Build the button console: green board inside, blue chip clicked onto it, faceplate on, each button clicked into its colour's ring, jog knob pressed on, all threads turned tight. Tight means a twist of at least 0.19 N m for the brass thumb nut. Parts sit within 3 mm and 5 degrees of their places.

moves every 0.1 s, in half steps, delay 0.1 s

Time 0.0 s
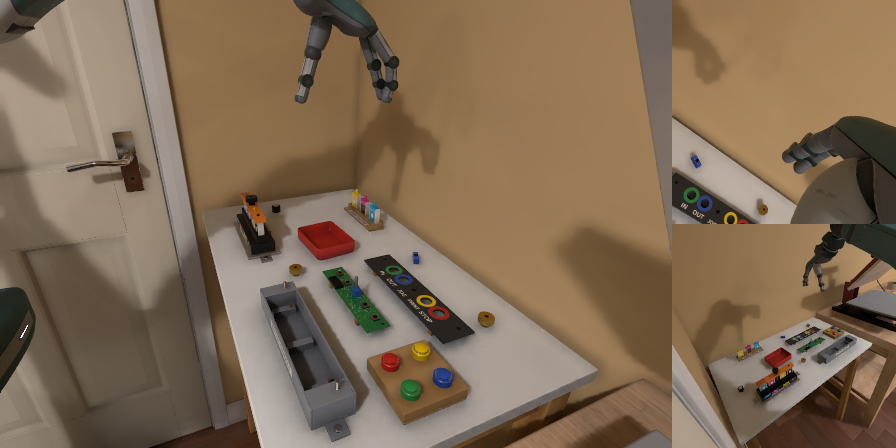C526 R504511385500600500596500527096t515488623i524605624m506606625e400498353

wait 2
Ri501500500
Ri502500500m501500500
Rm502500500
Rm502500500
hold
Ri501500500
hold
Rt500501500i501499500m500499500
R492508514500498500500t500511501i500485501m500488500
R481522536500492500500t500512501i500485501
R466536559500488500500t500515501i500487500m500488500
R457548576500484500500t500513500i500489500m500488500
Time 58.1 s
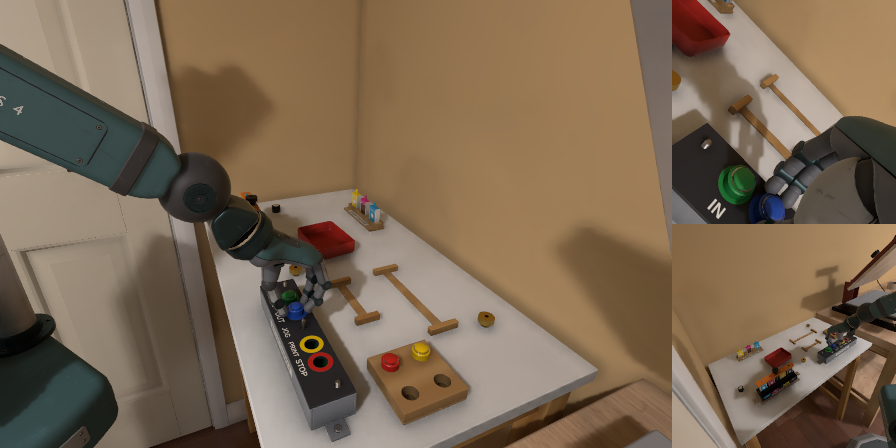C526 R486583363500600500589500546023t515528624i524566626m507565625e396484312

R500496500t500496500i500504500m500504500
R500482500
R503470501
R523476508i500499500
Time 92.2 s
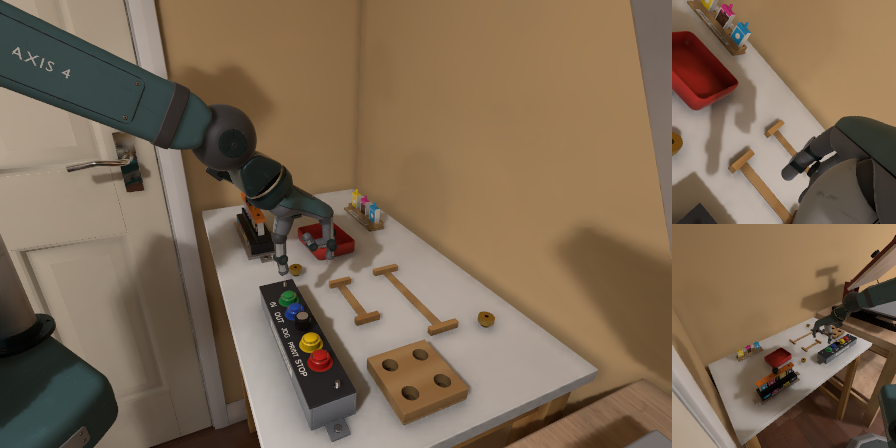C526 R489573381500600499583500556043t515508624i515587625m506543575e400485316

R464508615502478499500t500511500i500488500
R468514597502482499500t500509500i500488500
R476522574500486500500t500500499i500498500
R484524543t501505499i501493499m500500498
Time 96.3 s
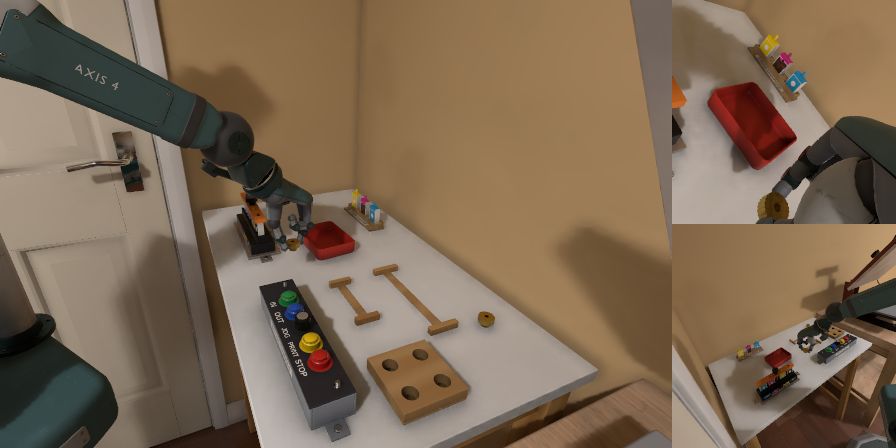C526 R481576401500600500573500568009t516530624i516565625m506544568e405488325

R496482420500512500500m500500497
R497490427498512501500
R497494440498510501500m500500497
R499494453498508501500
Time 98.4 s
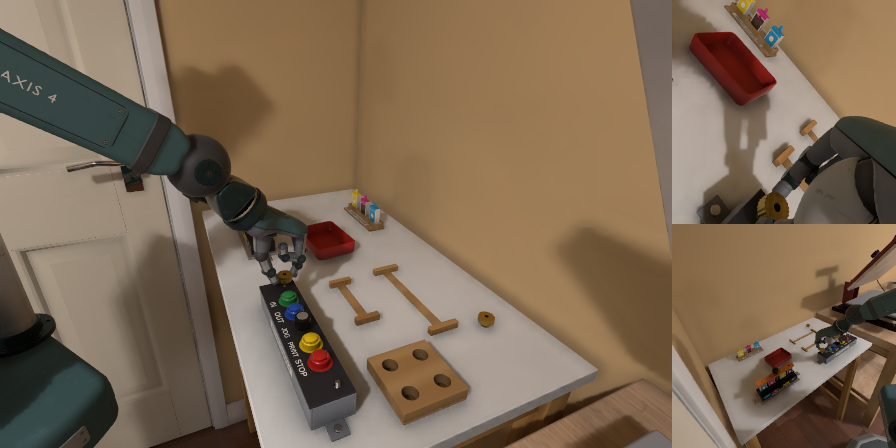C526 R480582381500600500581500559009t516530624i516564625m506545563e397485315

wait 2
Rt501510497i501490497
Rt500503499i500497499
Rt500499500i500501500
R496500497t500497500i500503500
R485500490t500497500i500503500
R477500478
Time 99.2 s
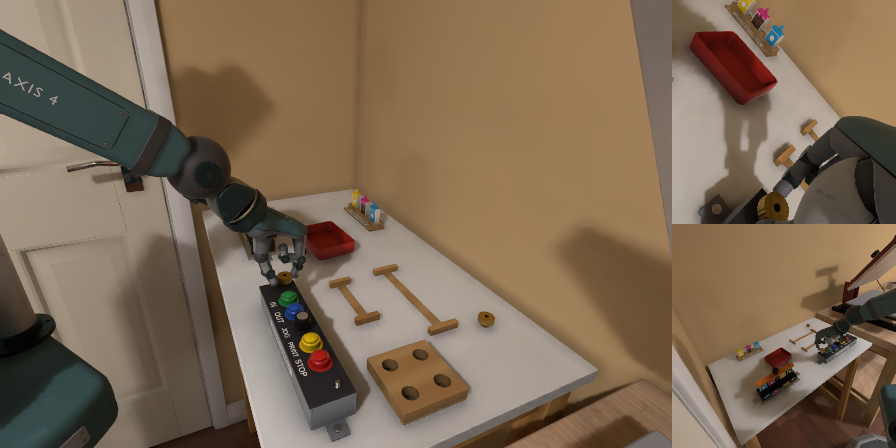C526 R480582381500600500581500559012t516529624i516567625m506545563e397485315

R491500466498504501500
R514500463498510501500i501493499
R543502491i501488499
R555502525500502500500i501490499
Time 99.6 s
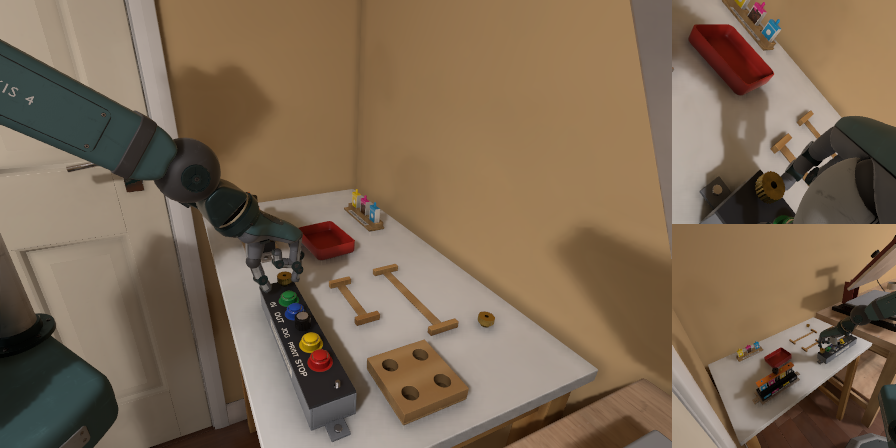C526 R479582376500600500582500557018t515527624i515574625m506545563e395484313

R531502545500496500500t500498500i500498500m500499505
R494500544500490500500i499502500m500500506
R471498543500488500500t502499501i499504501m500500506
R463500541500488500500t508502501m500500502
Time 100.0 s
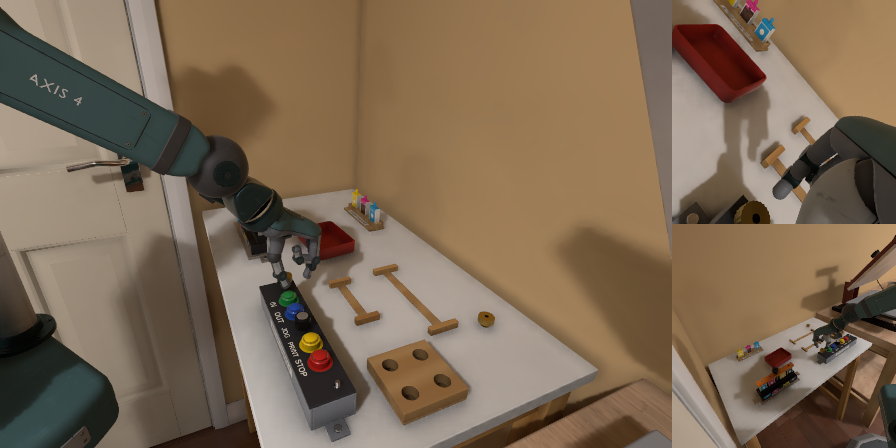C526 R485582382500600500581501558019t508522624i516567625m506544567e401486318

R452500512t512508500m500500502
R445500475t509511499m500500502
R468498454502504499500t501503500
R505498454500510500500t498500500m500500502
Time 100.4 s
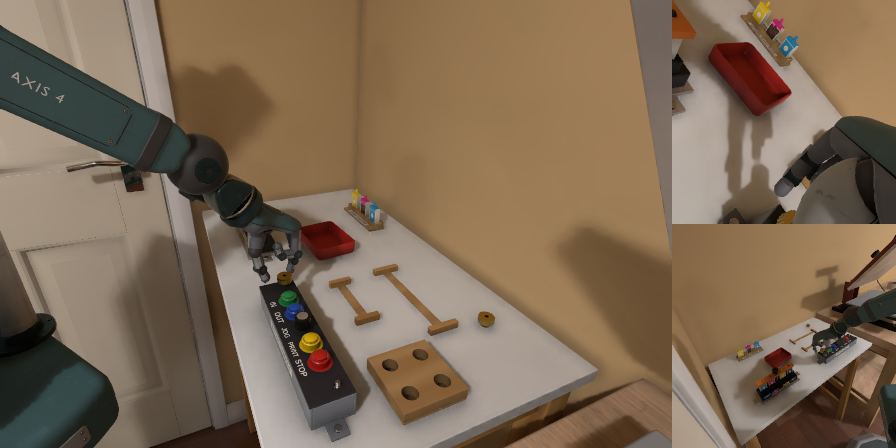C526 R476582384500600500578500563019t517524624i515570626m506544570e396485315

R527502458500512500500i500500499m500500502
R539502454498514501500m500499503
R550502480i498490499
R557500521i500490499m500500501
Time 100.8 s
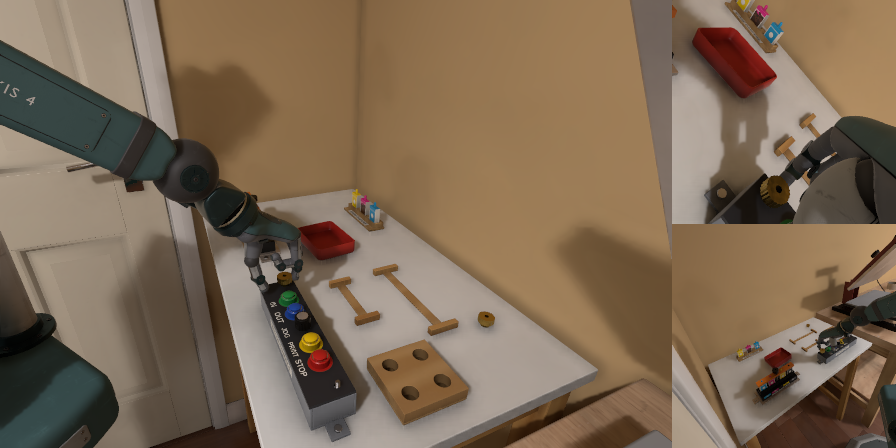C526 R479582376500600500582500557022t516524624i515577626m506544572e395484313

R533502544500496500500i500498500
R494500544500492500500m500500501
R470498541502488499500i500502500m500500501
R465500540502488499500t507503500
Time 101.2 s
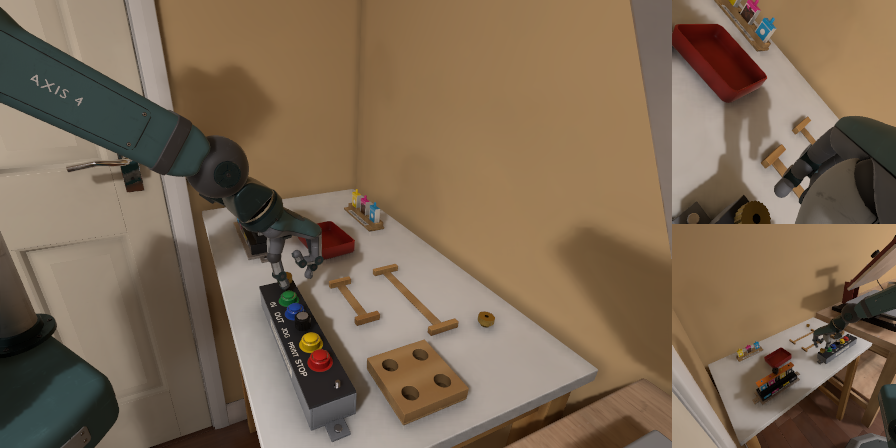C526 R485582382499600500581501558021t509521624i515569625m507543573e401486318

R452500512502492499500t510509500
R445500475t507510499
R468498454500504500500t502503500
R506498456500510500500t499500500
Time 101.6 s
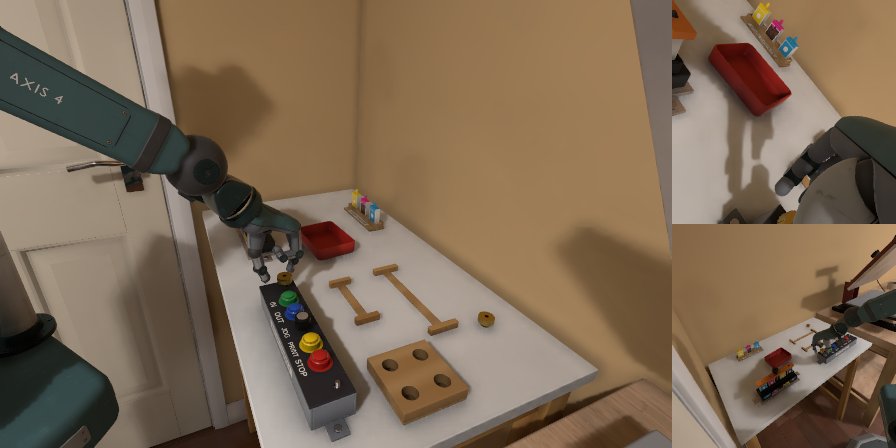C526 R475582384500600500578500563018t517524624i515570625m507543574e396485315

R530502459499514503500
R539502454499514503500t498499500
R550502480i499490499
R557502521i499491499
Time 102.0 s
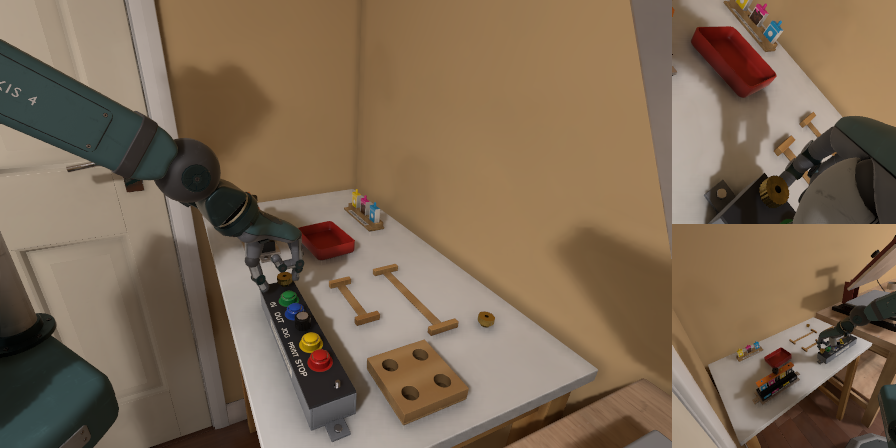C526 R479582376500600500582500557021t516524624i515576626m507543574e395484313

R533502544500496500500i500498500
R494500544500490500500
R470496541501488497500i500501500
R465500540502488499500t508503500i500501500
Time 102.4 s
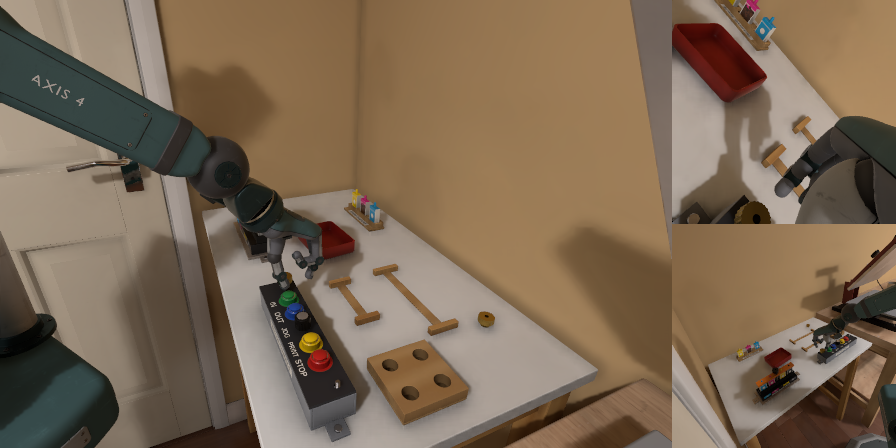C526 R485582382499600500581501558021t508520624i515569625m507543574e401486318

R454500511t511509500
R445500475t507510499
R468498454500504500500t501503500
R505498454500508500500t498500500
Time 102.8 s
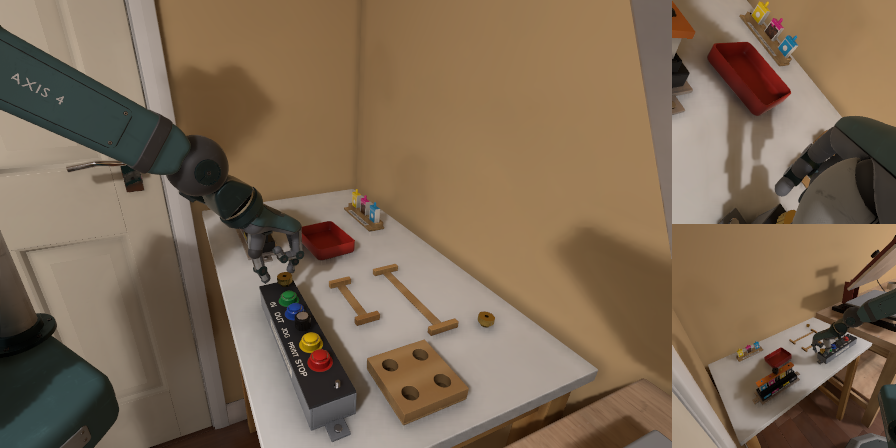C526 R476582384500600500578500563018t517524624i515570625m507543574e396485315

R530502459498512501500
R537502455498514501500
R549502481i498490499
R557500521i500491499
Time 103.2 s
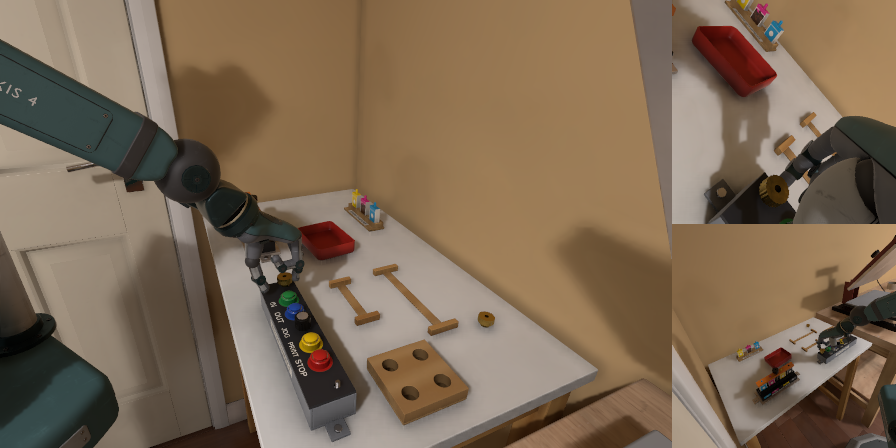C526 R479582376500600500582500557021t515524624i515576626m507543574e395484313

R535502543500496500500i500498500
R494502544500492500500
R468498542502488499500i500501500
R466500541502488499500t507503500i500501500
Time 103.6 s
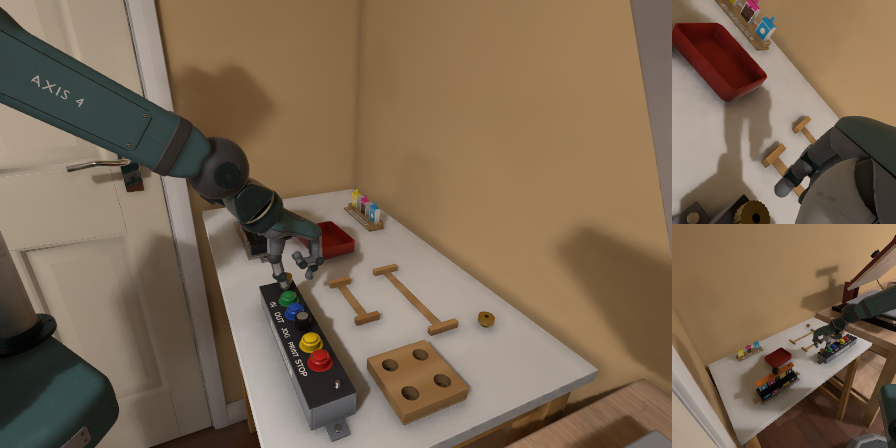C526 R485582382499600500581501558020t509521624i515569625m507543574e401486318

R455500513t510508500
R445498475t507510499
R466498455500504500500t502503500
R505500454500508500500t499500500
